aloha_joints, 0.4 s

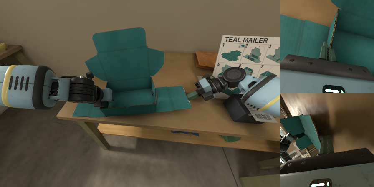R joints 96 54 -67 85 121 -69 16, 558 -228 27, -3 76 -65, 2 -65 -76, 0. L joints 135 42 -116 119 54 -60 94, 558 165 28, 53 -9 -84, 3 -99 12, 2. Torso joints 299. Base. Head 0 48. Camera 226 0 438, 67 0 -74, 0 -100 0
[2.349, 0.730, -2.020, 2.070, 0.936, -1.055, 1.643, 0.02, 1.673, 0.943, -1.173, 1.486, 2.114, -1.207, 0.280, 0.00, 0.299, 0.000, 0.000, 0.000, 0.001, 0.836]

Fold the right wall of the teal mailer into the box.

[2.385, 0.665, -2.057, 2.058, 0.950, -1.113, 1.653, 0.03, 1.722, 0.950, -1.197, 1.514, 2.127, -1.205, 0.320, 0.00, 0.299, 0.000, 0.000, 0.000, 0.001, 0.836]
